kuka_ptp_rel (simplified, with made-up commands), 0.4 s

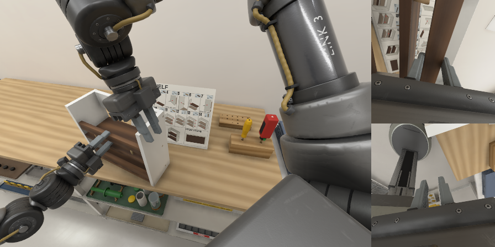R joints 138 9 -115 108 -70 59 -28, 388 -121 360, -30 -16 -94, 47 -88 0, 22. L joints 73 30 -112 102 35 -10 -22, 594 -17 214, 53 -85 6, -4 5 100, 35. Torso joints 789. Base. Head -33 42. Camera 121 -45 632, 62 -40 -67, -54 -84 0

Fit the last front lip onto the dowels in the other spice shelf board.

L: PTP_REL {A1 -0.99, A2 -0.13, A3 0.11, A4 -0.41, A5 0.89, A6 0.72, A7 -0.51}
L: GRIP(25.2)
